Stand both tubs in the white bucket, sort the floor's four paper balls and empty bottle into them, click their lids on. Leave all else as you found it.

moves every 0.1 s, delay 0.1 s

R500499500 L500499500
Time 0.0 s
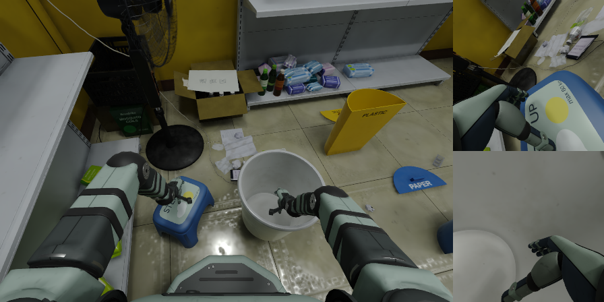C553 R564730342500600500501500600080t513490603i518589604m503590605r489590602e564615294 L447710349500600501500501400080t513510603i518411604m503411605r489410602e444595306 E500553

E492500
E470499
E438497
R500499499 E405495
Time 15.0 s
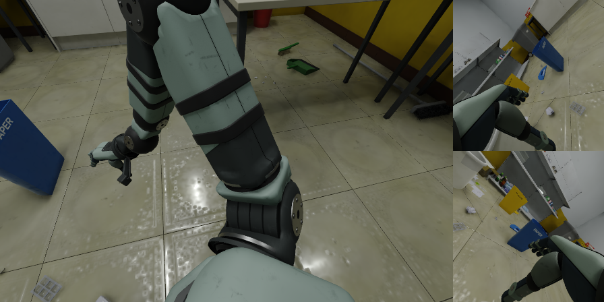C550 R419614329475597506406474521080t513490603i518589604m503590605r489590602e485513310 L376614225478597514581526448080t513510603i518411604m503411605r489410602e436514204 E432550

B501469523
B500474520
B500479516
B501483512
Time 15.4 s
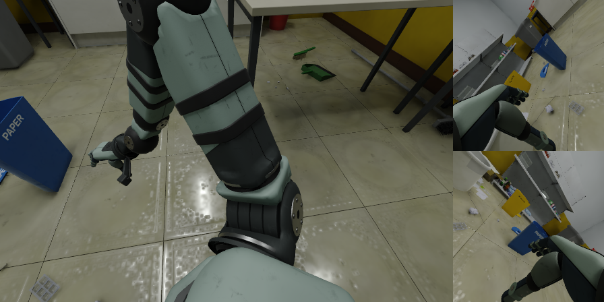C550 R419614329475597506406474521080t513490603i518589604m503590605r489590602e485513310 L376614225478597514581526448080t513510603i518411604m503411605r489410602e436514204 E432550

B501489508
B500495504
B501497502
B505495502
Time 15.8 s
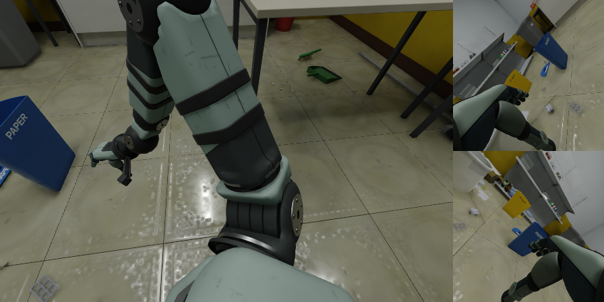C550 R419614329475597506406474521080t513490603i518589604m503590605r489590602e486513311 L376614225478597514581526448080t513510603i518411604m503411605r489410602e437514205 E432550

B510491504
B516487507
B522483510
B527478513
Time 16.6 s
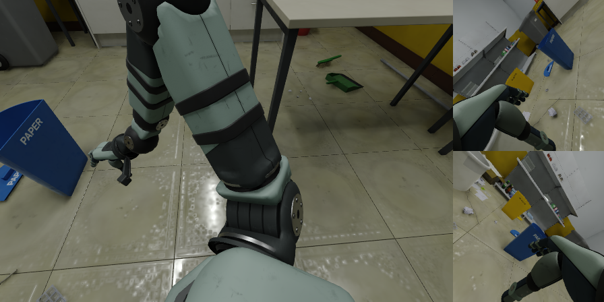C549 R419614329475597506406474521080t513490603i518589604m503590605r489590602e487513309 L376614225478597514581526448080t513510603i518411604m503411605r489410602e438514203 E432550

B548462522
B550459523
B552457525
B554456525
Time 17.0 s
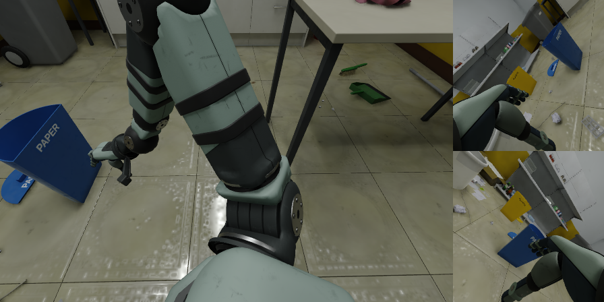C550 R419614329475597506406474521080t513490603i518589604m503590605r489590602e488513309 L376614225478597514581526448080t513510603i518411604m503411605r489410602e438514203 E432550

B556455526
B557455526
B557455527
B557454526
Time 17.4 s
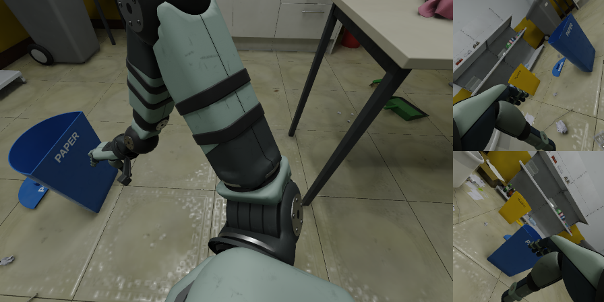C550 R419614329475597506406474521080t513490603i518589604m503590605r489590602e488513308 L376614225478597514581526448080t513510603i518411604m503411605r489410602e438514202 E432550

B557454526
B555456525
B553457525
B552458524
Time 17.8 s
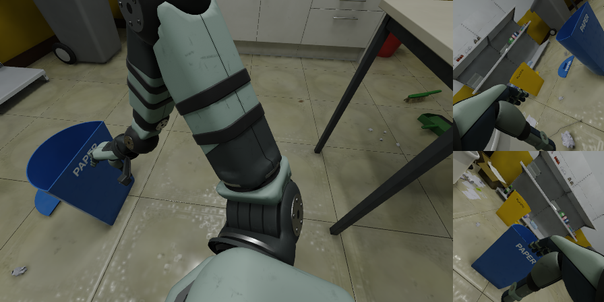C550 R419614329475597506406474521080t513490603i518589604m503590605r489590602e488513308 L376614225478597514581526448080t513510603i518411604m503411605r489410602e438514202 E432550

B549460523
B546463521
B542467520
B539469518
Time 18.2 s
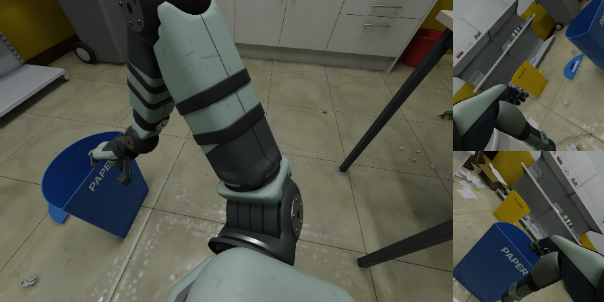C550 R419614329475597506406474521080t513490603i518589604m503590605r489590602e488513309 L376614225478597514581526448080t513510603i518411604m503411605r489410602e438514203 E432550

B533472516
B529476514
B524480511
B519484508
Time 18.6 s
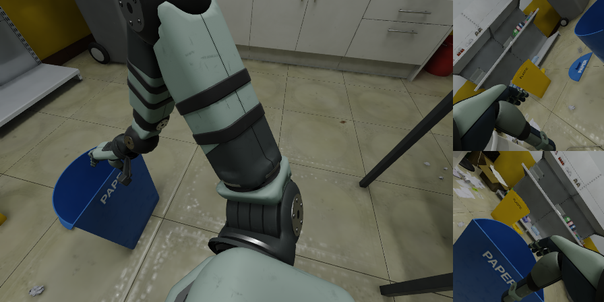C550 R420614329475597506406474521080t513490603i518589604m503590605r489590602e487513310 L376614225478597514581526448080t513510603i518411604m503411605r489410602e438514204 E432550

B514488507
B509493504
hold
hold
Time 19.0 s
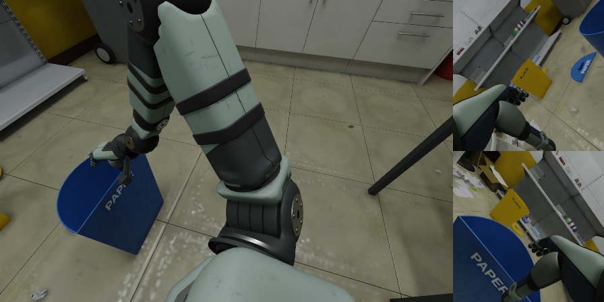C550 R420614329475597506406474521080t513490603i518589604m503590605r489590602e486513311 L376614225478597514581526448080t513510603i518411604m503411605r489410602e437514205 E432550

hold
E507500
E528499
E560498
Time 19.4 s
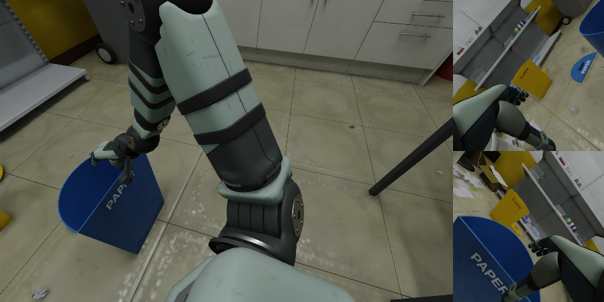C550 R421614330475597506406474522080t513490603i518589604m503590605r489590602e487513312 L376614227478597514581526447080t513510603i518411604m503411605r489410602e437514206 E433550

E594497
E623496
E639496
E644495
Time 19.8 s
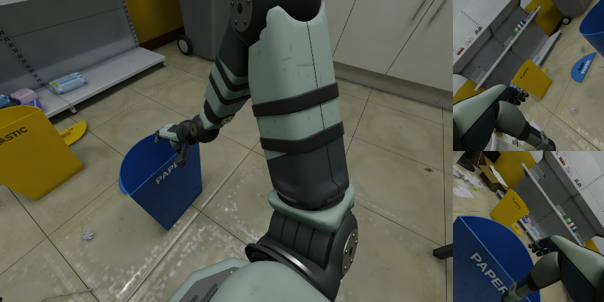C549 R466614353479597515422474557080t513490603i518589604m503590605r489590602e519513310 L384615275486597522554526420080t513510603i518411604m503411605r489410602e432515232 E456549

E635496
E614496
E580497
E546498
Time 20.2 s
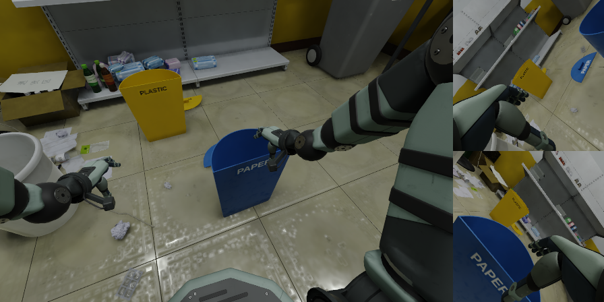C548 R536615352491597524464474590080t513490603i518589604m503590605r489590602e559513288 L425615329499597526503526403080t513510603i518411604m503411605r489410602e443515268 E488548

hold
hold
hold
hold
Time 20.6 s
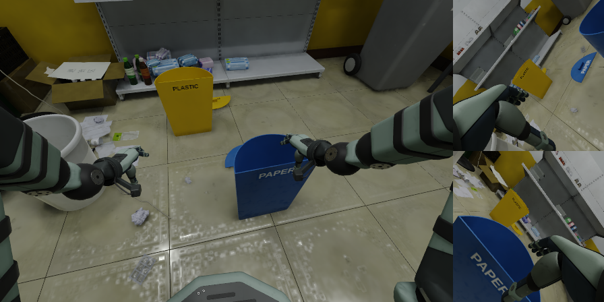C548 R549615347493597525474474593080t513490603i518589604m503590605r489590602e565514281 L437615337502597526492526404080t513510603i518411604m503411605r489410602e448515274 E494548

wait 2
R498498507505499502500t500502501i500498501m500497500r500497500 Lt500498501i500502501m500503500r500503500
R497499514510499503500t500506501i500494501m500494500r500494500 Lt500499500i500501500m500501500r500505500
R497509514511499503500t500509501i500491501m500491500r500491500 Lt500489503i500506502m500503501
R497520511508499502500t500510500i500490500m500490500r500490500 Lt500497501i500502501m500501500r500501500
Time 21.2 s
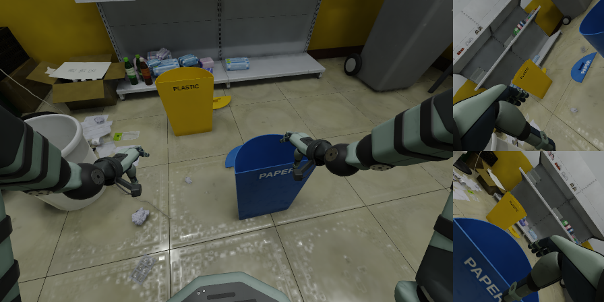C548 R548615350491594532474467591080t513492604i518586605m503587605r490587602e568516283 L437615337502597526492526404080t513509604i518413605m503412605r490413602e448515274 E494548

R499524506505500501500t500511500i500490500m500489500r500489500 Lt500494501i500504501r500501500
R500522502t500511500i500490500m500489500r500489500 Lt500486502i500508502m500504500
R500512499t500504500i500498500m500499500r500494500 Lt501475501i500513502m500507500
Rt501516499i500491500m500496500r500495500 Lt500506499i500494499m500501500
